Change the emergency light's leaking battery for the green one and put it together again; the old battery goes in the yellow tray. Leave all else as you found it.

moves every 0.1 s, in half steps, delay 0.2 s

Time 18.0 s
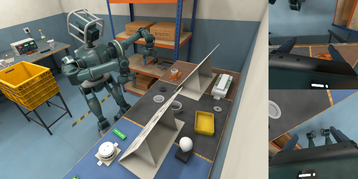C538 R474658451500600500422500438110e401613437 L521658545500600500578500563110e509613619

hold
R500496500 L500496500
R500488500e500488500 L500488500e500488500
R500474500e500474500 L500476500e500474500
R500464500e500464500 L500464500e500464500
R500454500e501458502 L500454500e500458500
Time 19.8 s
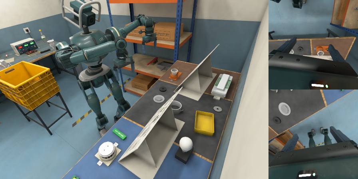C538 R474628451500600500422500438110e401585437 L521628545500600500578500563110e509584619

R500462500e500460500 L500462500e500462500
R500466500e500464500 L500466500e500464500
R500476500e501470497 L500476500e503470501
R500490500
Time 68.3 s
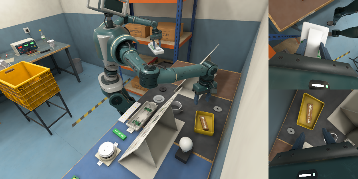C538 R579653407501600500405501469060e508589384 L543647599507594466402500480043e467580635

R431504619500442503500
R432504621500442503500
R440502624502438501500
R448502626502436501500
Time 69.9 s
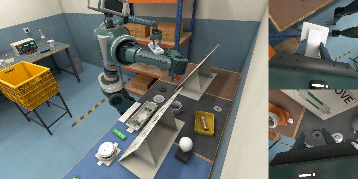C538 R556668490500600500509500400060e547598417 L543647599507594466402500480043e467580635

hold
hold
B499499497
B496497490
B491495479
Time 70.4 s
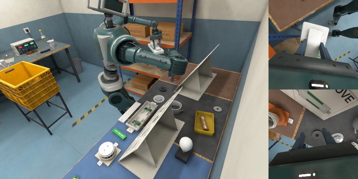C538 R555668490500600500509500400060e547598417 L543647599507594466402500480043e467580635

B486492468
B482489458
B479487449
B476485441
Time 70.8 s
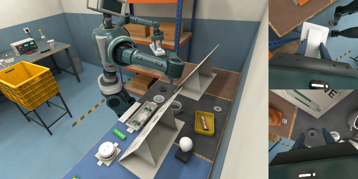C538 R552668481500600500503500400060e539598408 L546648590505594466401500485043e473580630

B473484434
B470483428
B468482425
B467481423
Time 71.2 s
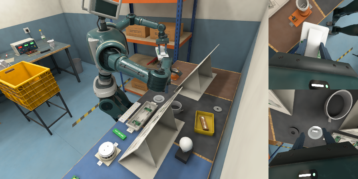C538 R538668454500600500485500401060e513598384 L552648562499594466400500503043e486580615

R500500500 B467481422
B467482423
B468482425
B470483429
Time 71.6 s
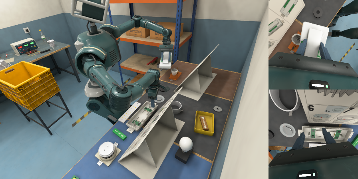C538 R513668422500600500463501407060e472598360 L551647524491594467404500526043e500580590

B472484434
B475486441
B479488449
B483490458
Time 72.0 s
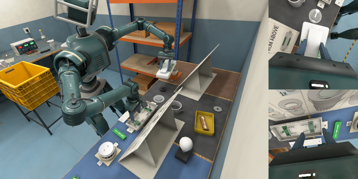C538 R483668398500600500443501418060e429598347 L542647490484594470412500547043e507580566

B487492468
B492494479
B496497490
hold
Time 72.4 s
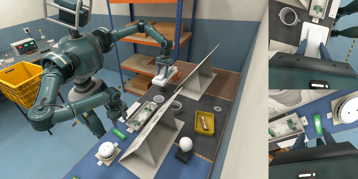C538 R462668388500600500433501426060e403598344 L534647471480594472418500558043e509580550

hold
hold
hold
R498522498500500500488
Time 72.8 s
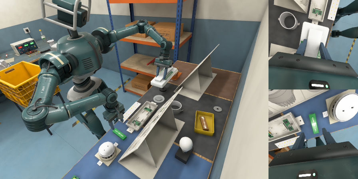C538 R460668386500600500432500427060e399598344 L533647468480594472419500559043e509580548

R497544496500498500500
R497560494
R499568494500498500500
R500562498
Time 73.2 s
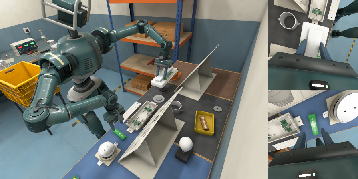C538 R459673386500600500432500427048e399600344 L533647468480594472419500559043e509580548

R500548500
R500536500
R500528498
R500516500
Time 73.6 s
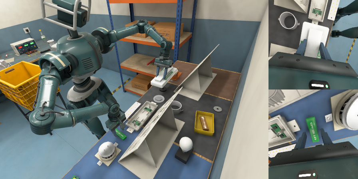C538 R459686385500600500433500426048e401605345 L533647468480594472419500559043e509580548

hold
R500500500
R500500500500500500460
R500500500500500500460
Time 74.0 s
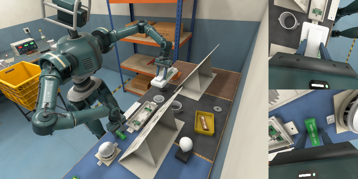C538 R459690385500600500433500426048e401607346 L533647468480594472419500559043e509580548

R500500500500500500460
R500500500500500500465
hold
hold
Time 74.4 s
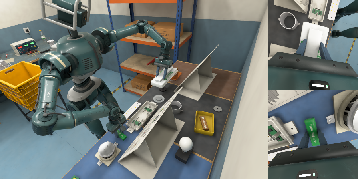C538 R459690385500600500433500426030e401607346 L533647468480594472419500559043e509580548

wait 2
R498476500
R498452500500502500500
R500434500500508500500
R502426502500514500500
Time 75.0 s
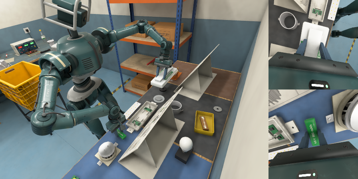C538 R459686385500600500433500426029e401606346 L533647468480594472419500559043e509580548

R509418509500522500500e503466495
R516420516500530502500e518470499
R521446521500534502500e529482504
R523474521500534500500
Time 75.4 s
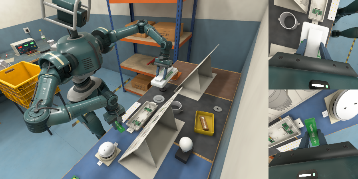C538 R460670386500600500423500436029e399600344 L533647468480594472419500559043e509580548

R525490523500534500500
R528494526500536500500
R530496528500536500500
R534498529500536500500
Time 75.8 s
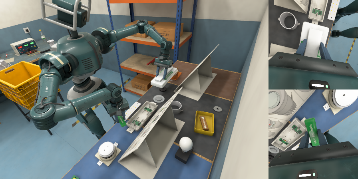C538 R466664391500600500409500459029e406598345 L533647468480594472419500559043e509580548

R535500531500536498500
R535500533500534498500
R535500533502534500500
R535500531502536500500
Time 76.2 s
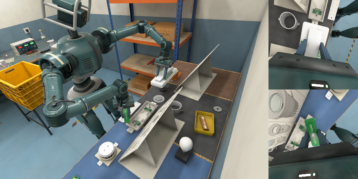C538 R473664398500600500401500485029e415599349 L533647468480594472419500559043e509580548

R535500531500536500500
R535498531500536498500
R533498532500534498500
R533500532500534500500
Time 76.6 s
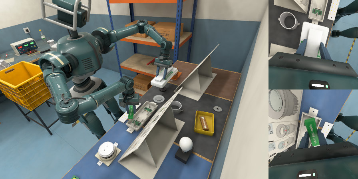C538 R481664405500600500401500512029e425601354 L533647468480594472419500559043e509580548

R532504530500536500500
R530506526500536500500
R526508525500536500500
R523514523500534500500
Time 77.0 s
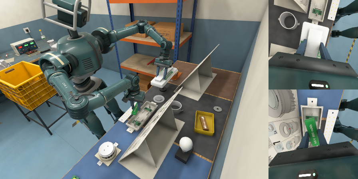C538 R488665412500600500408500538029e433603360 L533647468480594472419500559043e509580548

R523530523500524498500
R523544521500514498500
R516548516502508500500
R509542507
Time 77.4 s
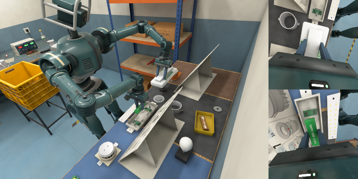C538 R493670417500600500418500557029e438606366 L533647468480594472419500559043e509580548

R502524502
hold
R500500500
R500500500
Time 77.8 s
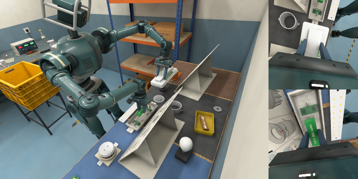C538 R495677418500600501419500559029e440610369 L533647468480594472419500559043e509580548

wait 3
R500508500492500497500
R500516498485500492500
R500522498482498490500
R500524498482498490500
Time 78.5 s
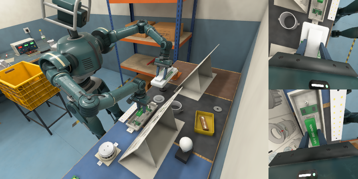C538 R495678418501600498419502559029e440610369 L533647468480594472419500559043e509580548

R502522500485500492500
R502516500489500493500
R500516500494500497500
R498516500
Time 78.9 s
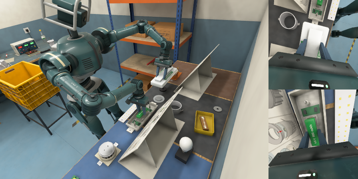C538 R495683418508599486419515557029e442611372 L533647468480594472419500559043e509580548

R500510502
R505504505
R505502503504500497500
R500502500509500493500
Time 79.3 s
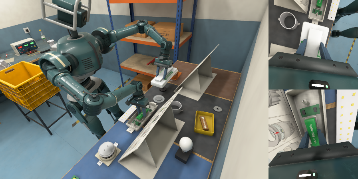C538 R495686418509598483420517557029e442613373 L533647468480594472419500559043e509580548

R498504498509500493500
R498504500507500495500
R498502502506500497500
R497500505
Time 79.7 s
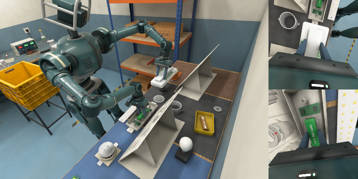C538 R496687418513598487420518558029e440614371 L533647468480594472419500559043e509580548

R496500503505500505500
R498502500508500513500
R500504500510500515500
R500504500510500515500
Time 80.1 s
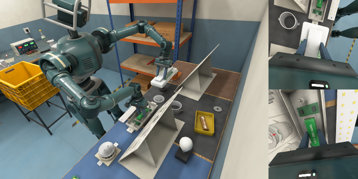C538 R495687419513599491420516558029e439614370 L533647468480594472419500559043e509580548

R500508500510500511500
R500510500507500507500
R500508500
R500504500
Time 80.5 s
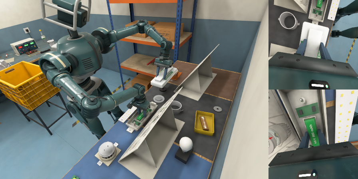C538 R495688419502600498419503559029e440615371 L533647468480594472419500559043e509580548

hold
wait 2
R500504500502500500512
hold
hold
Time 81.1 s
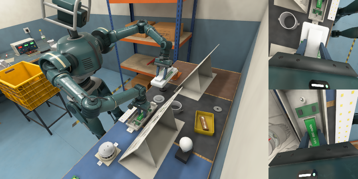C538 R495689419500600499419500559029e440615372 L533647468480594472419500559043e509580548

hold
hold
hold
R500476500
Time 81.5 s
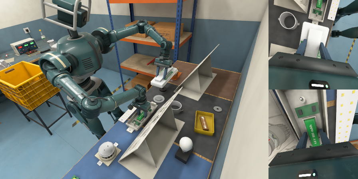C538 R495689419500600500419500559041e440616372 L533647468480594472419500559043e509580548

R500448500
R500432500e504460487
R494428503498500500529
R474432514
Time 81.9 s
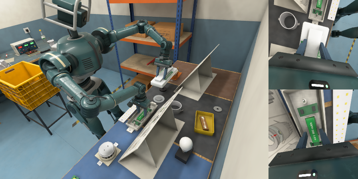C538 R495682419500600500419500559041e440613370 L533647468480594472419500559043e509580548

R448440530
R429464540
R419488544
R431502538
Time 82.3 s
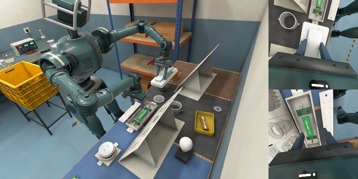C538 R488668423501600499419501559068e439606367 L533647468480594472419500559043e509580548

R452502529
R474502516
hold
hold
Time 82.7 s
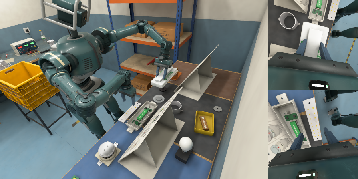C538 R474668431500600499419501559070e438606366 L533647468480594472419500559043e509580548

hold
hold
hold
R500522500500500500492
R500544500
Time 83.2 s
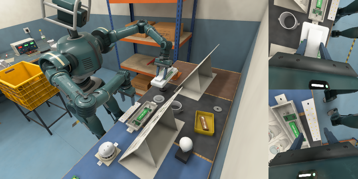C538 R474668431500600500419500559070e438607366 L533647468480594472419500559043e509580548

R500562500
R502570502
R500564500
R500550500
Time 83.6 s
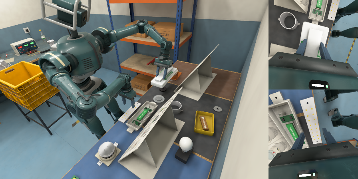C538 R474676431500600499419500559062e437611367 L533647468480594472419500559043e509580548

R500538500
R500530500
R502516500502500500500
R500506500
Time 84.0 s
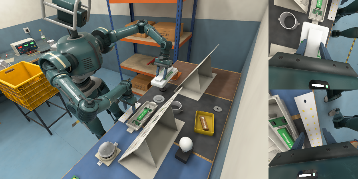C538 R474688431500600499419500559062e436617369 L533647468480594472419500559043e509580548

hold
R500500500500500500460
R500498500500500500460
R500498500500500500460
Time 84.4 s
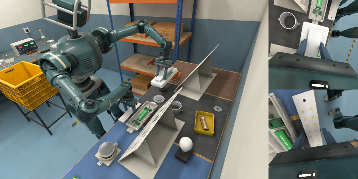C538 R474690431500600500419500559062e436618369 L533647468480594472419500559043e509580548

R500500500500500500460
R500500500500500500490
R500500500500500500490
R500500500500500500490
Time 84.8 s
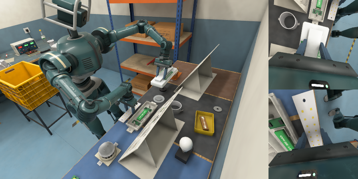C538 R474690431500600500419500559047e436618369 L533647468480594472419500559043e509580548

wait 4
R500478500
R500456500
R500442500
R502438498
R523442491
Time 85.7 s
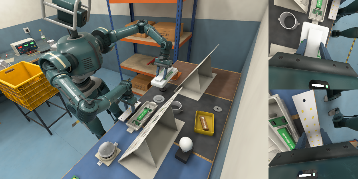C538 R474686431500600500419500559047e436616368 L533647468480594472419500559043e509580548

R542454484
R546474483
R538492487
R523500491
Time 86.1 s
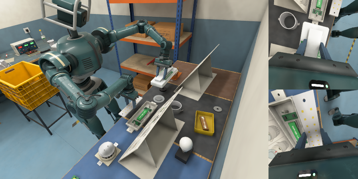C538 R479674429500600500419500559047e438609367 L533647468480594472419500559043e509580548

R508500497
hold
hold
hold
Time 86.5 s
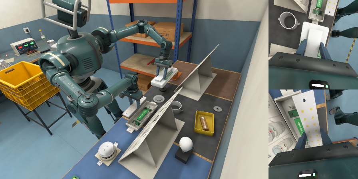C538 R484673427500600500419500559047e439608368 L533647468480594472419500559043e509580548

R518506487
R537512473
R544514468
R544516470
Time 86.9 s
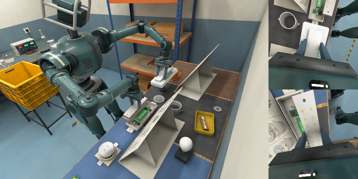C538 R487674425500600500419500559047e439609368 L533647468480594472419500559043e509580548

R533518477
R518520487500500498500
R507520495
R502520498
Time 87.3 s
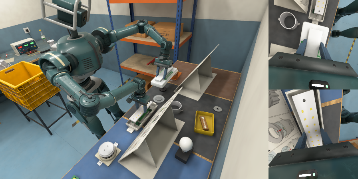C538 R495677419500600500419500559047e440609369 L533647468480594472419500559043e509580548

R500520500
R500518500
R500510500
hold
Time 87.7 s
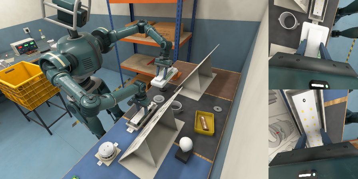C538 R496682419500600500419500559047e440612370 L533647468480594472419500559043e509580548

hold
R500502500502500500511
hold
R500500500500500500500
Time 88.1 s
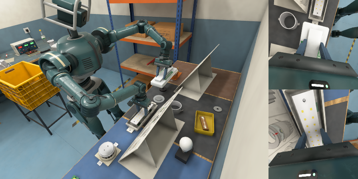C538 R496683419500600500419500559048e440612370 L533647468480594472419500559043e509580548

hold
hold
hold
R500478500
R498452500 L497500496
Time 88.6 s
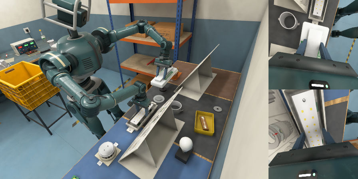C538 R496683419500600501419500559058e440612370 L533647468480594472419500559043e509580548

R498432498 L485500480
R492428489 L470502460
R475438463 L455504440
R455458438 L443506425
